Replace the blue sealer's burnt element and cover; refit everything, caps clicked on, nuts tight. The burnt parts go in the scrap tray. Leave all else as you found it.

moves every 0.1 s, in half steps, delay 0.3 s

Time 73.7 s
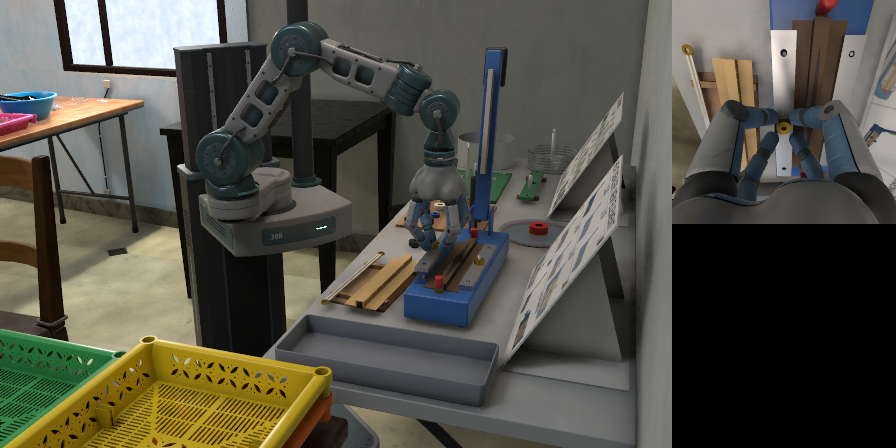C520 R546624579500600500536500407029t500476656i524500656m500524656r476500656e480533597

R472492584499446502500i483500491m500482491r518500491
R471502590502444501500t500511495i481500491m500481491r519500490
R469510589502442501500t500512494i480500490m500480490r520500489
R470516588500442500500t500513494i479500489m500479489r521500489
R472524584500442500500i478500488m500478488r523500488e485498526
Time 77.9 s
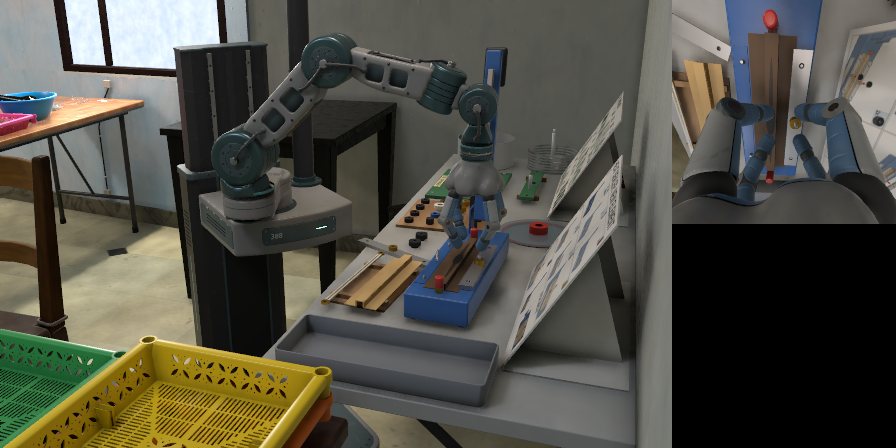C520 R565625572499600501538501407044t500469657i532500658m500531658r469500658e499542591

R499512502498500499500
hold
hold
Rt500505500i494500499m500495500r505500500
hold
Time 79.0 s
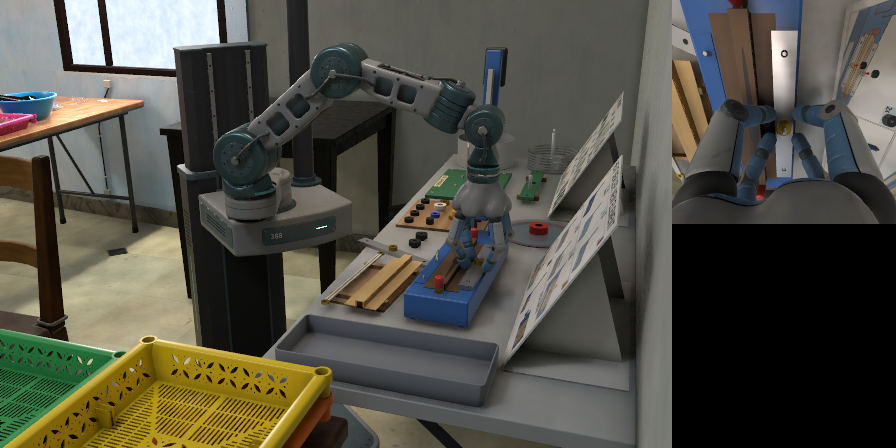C520 R566633570500600500536500407036t500473658i528500658m500528658r472500658e501544590

Ri494500498m500494498r507500498
R498500499t500504499i493500497m500493497r508500497
R498494499i492500497m500492497r509500497
R500484500t500505498i490500496m500490496r510500496
R500470500t500506498i489500496m500489496r511500496
R500462500t500507497i488500495m500488495r512500494
R500464500i487500494m500487494r514500494
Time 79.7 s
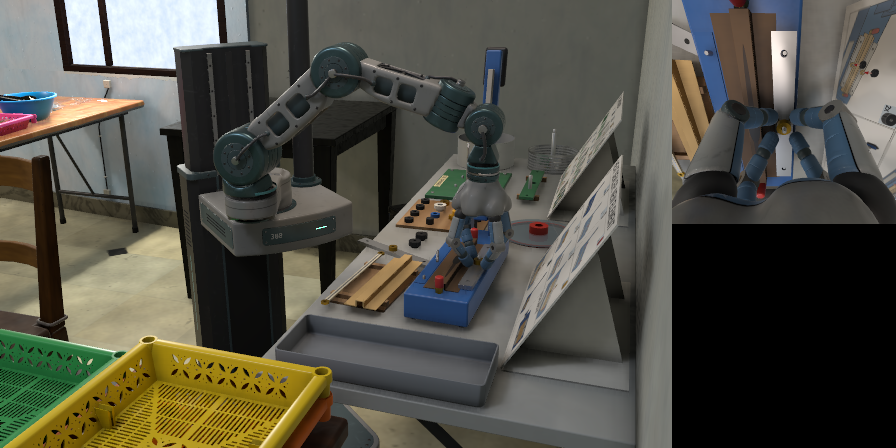C520 R566631570500600500536500407029t500476656i524500655m500523656r476500656e500543590

R500474500t500508496i486500493m500486493r515500493
R500486500t500509496i485500493m500485492r516500492
R500494500t500510496i483500492m500483492r517500492
Rt500511495i482500491m500482491r518500491
Ri481500491m500481490r519500490
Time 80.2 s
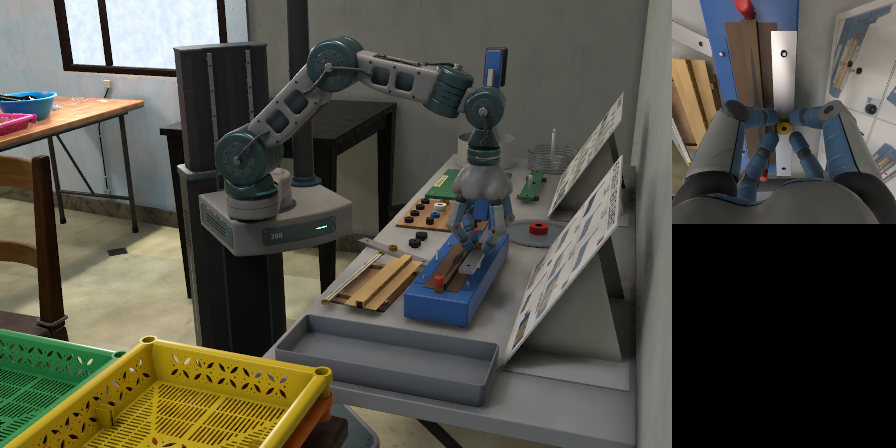C520 R566624570500600500536500407028t500476656i523500656m500523656r476500656e499541591

R498498499t500512495i480500490m500480490r520500490
R491494496t500513494i479500489m500479489r522500489
R478490490500496500500t500514493i478500488m500478488r523500488
R460490481500488500500
R443492475500478500500e454488494
R430496469502462501500e440492492
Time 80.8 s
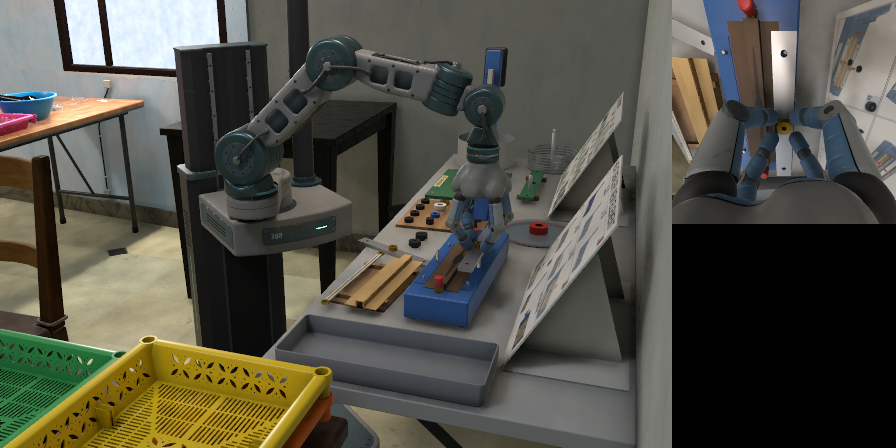C520 R564623569500600500537500407028t500476656i523500656m500523656r476500656e497540591

R422496463502448501500e438488491
R417498461500442500500
R416500463500440500500
R416498463500440500500
R417498461500440500500
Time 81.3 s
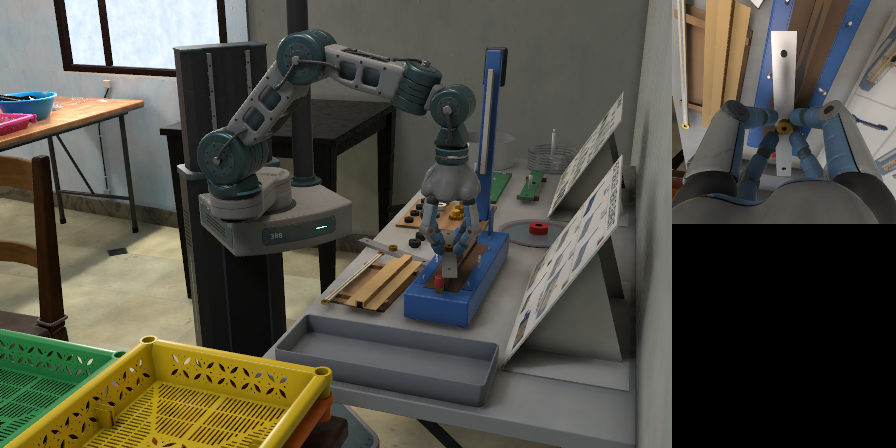C520 R545622560500600500569500427028t500476656i523500656m500523656r476500656e482536589

R417502461499440502500
R416508463501440503500
R418514464501440503500
R420522463500440500500
R428534466500442500500
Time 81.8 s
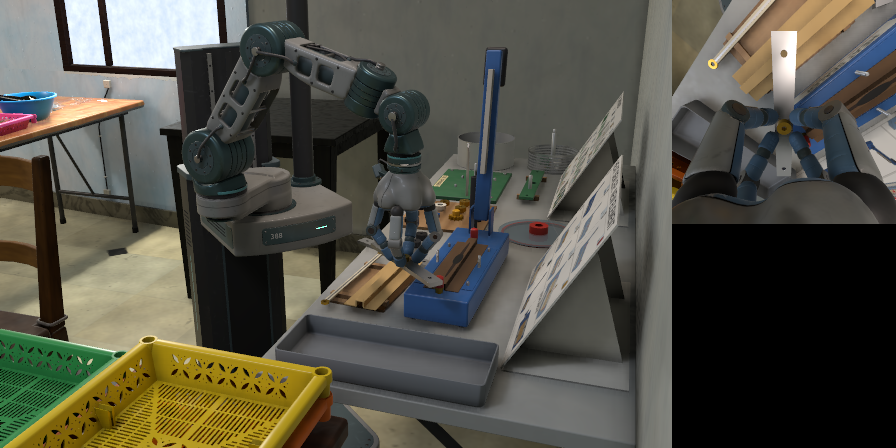C520 R523623550500600500597500475028t500476656i523500656m500523656r476500656e467532588

R436542472500446500500
R451548477500454500500
R466552484500464500500e491522487
R480554491499478502500
R490550498497488501500
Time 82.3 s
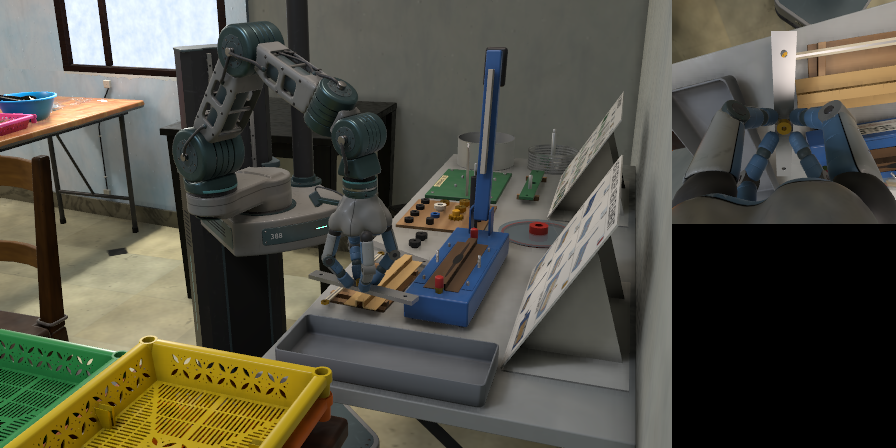C520 R505633542500600501597500525028t500476656i523500656m500523656r476500656e459533585

R496540500
R498530499
R500520500500500500500
R502516501
R500508500
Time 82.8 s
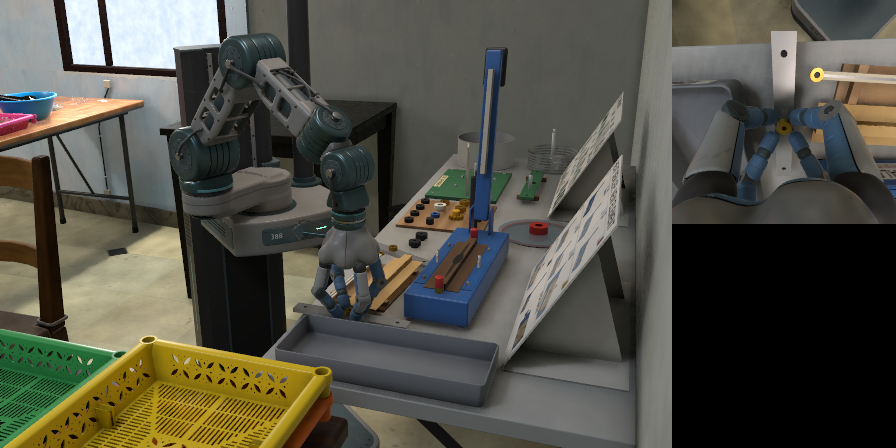C520 R502645540500600500593500536028t500476656i523500656m500523656r476500656e460538582

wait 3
Rt500512494i480500489m500480489r521500489
Rt500504497i491500495m500491495r510500495
Rt500495501i503500500m500503500r497500500
Rt500492502i508500502m500508502r492500502
Rt500491502i509500502m500509502r491500501
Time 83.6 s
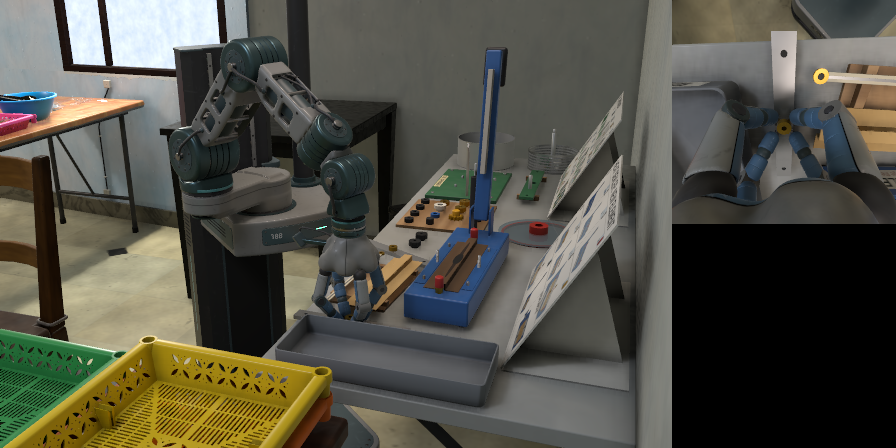C520 R502647540500600500593500536028t500476656i523500656m500523656r476500656e461539582

Rt500495502i507500502r492500502
R500490500t500499500m500503500r497500500
R500470500i501500500
R508448506500508500500r501500500
R523432513500520500500
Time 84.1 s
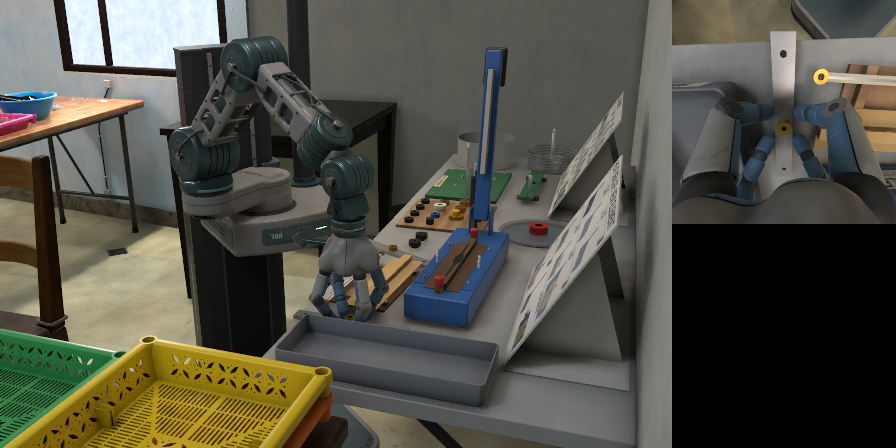C520 R502646540500600500593500536046t500468658i532500657m500532657r468500658e461539582

R542430524500538500500
R563440536500560500500
R578456546502572501500
R586468552502576501500
R588478552500578500500
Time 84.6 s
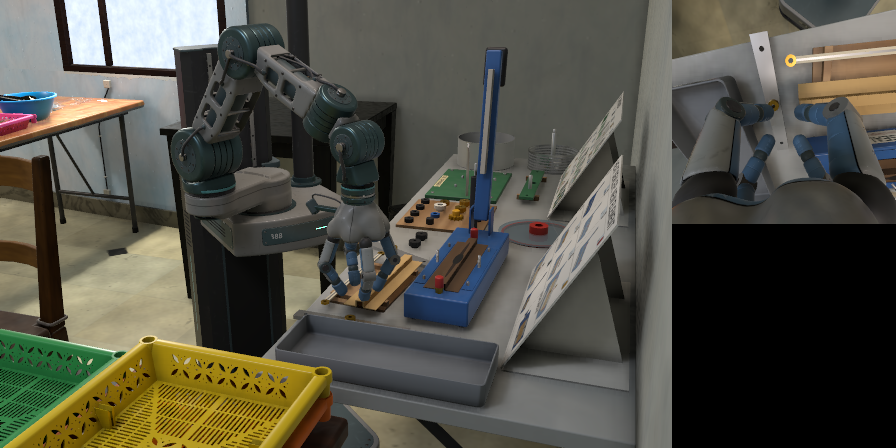C520 R510630545500600499600500509045t500468657i532500657m500532657r468500657e461533587

R588484552500578500500e551510509
R590490553500578500500e553514509
R590492553501576498500
R588494552501574498500
R584498551500572500500
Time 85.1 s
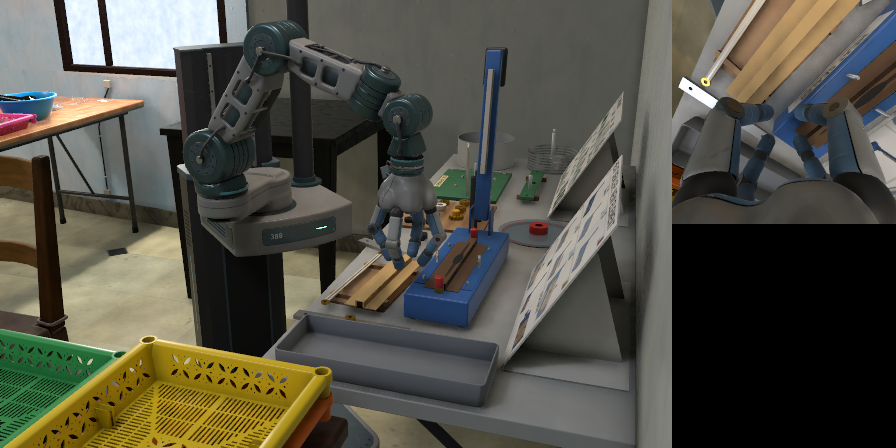C520 R533624559499600500581500442045t500468657i532500657m500532657r469500657e474534590

R573510543500558500500
R555526533501536498500
R532540517501518498500
R513550506
R504542502
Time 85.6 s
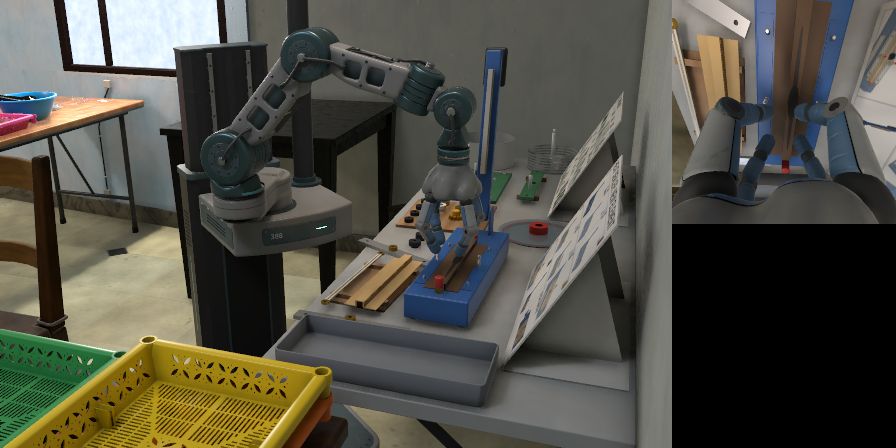C520 R554626572499600500538500408045t500468657i532500657m500532657r469500657e489537592

R500520500
R497504501
hold
hold
Rt500504500i496500500m500496500r504500500
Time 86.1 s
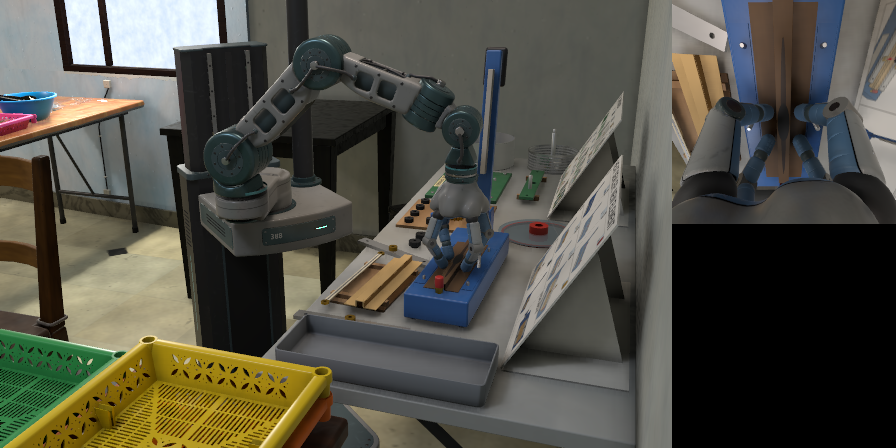C520 R556634572500600500536500407045t500468657i532500657m500532657r469500657e492540592

R498504499500500500500
Rt500504500i496500500r504500500
Rt500504500i496500500m500496500r504500500
Rt500504500i496500500r504500500
Rt500504500i496500500m500496500r504500500
Rt500504500i496500500m500496500r504500500
Rt500499500i496500500r504500500
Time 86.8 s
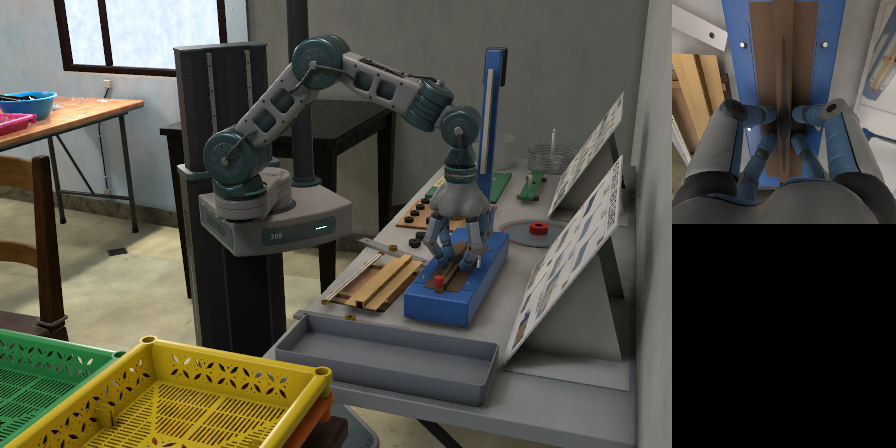C520 R555634572500600500535500406034t500474657i527500657m500527657r473500657e492540592

Rt500502499i497500499m500497499r503500499
Rt500508497i489500495m500489495r511500495
Rt500514493i481500490m500481490r519500490
Rt500514493i479500489m500479489r521500489
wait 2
R500486500
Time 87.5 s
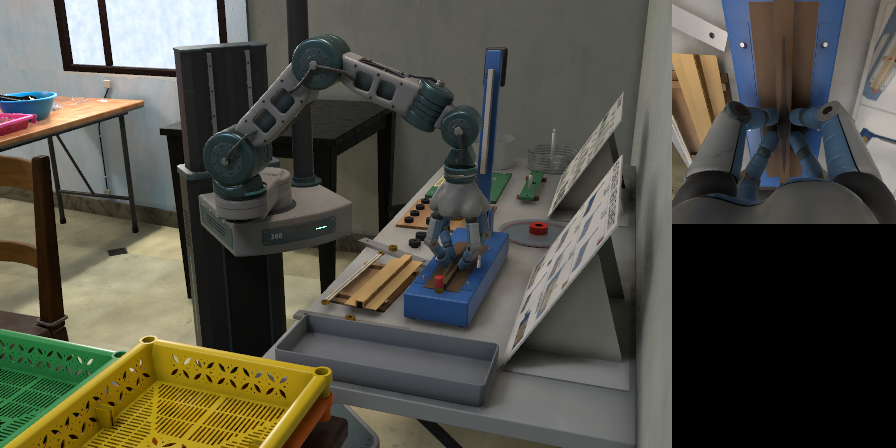C520 R555634572500600500535500407026t500478656i522500656m500522656r478500656e492540592

R500470500
R500450500
R497442496
R488448479500494500500
R477462456500484500500e476500486
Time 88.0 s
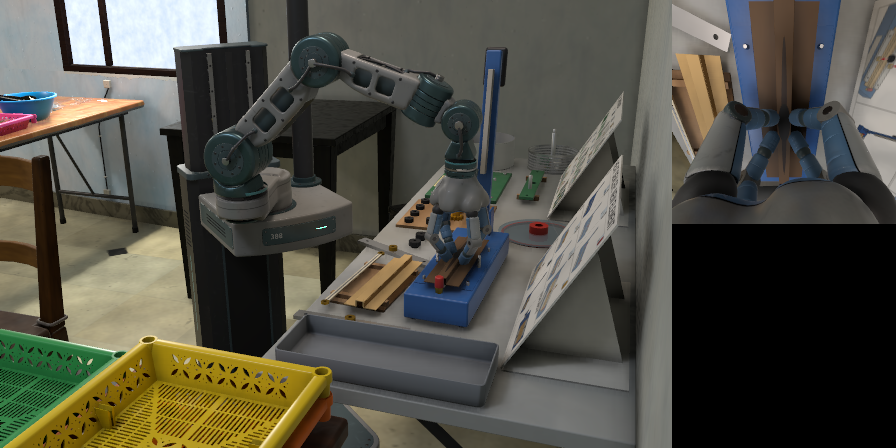C520 R555628573500600500536500407025t500478656i522500656m500522656r478500656e491538592

R461476428500464500500e472504476
R451488411500446500500
R447496402500434500500
R444500398500428500500
R444504398500426500500
